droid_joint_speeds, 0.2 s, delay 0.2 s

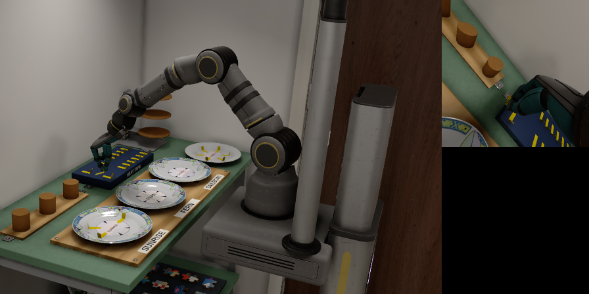R joints 11 39 0 89 19 25 -32, 587 -62 67, -13 -2 -99, 99 10 -13, 0, tips 12 35 105, 14 44 106, 5 37 59. Torso joints 539. Base. Camera -238 1326 731, 30 -89 -34, -94 -34 8

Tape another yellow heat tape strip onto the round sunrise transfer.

[-0.17, -0.50, 0.23, 0.82, 0.07, -0.33, 0.03, 1.00, 0.000, 0.000, 0.000, 0.000, 0.000, 0.000, 0.000, 0.000, 0.000, 0.000, 0.000, 0.000, 0.00]
